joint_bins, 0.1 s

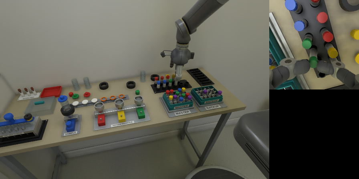R joints -43 31 -26 106 4 54 15, 549 199 75, 0 0 -100, 93 -36 0, 10, tips 0 -19 158, 30 116 164, 0 15 160, -30 118 163. Torso joints 721. Base. Camera -103 547 554, 77 -12 -62, -18 -98 -4

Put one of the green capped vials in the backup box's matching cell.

126 121 126 129 122 135 128 0 128 128 128 128 124 130 128 128 128 128 127 129 128 128 128 128
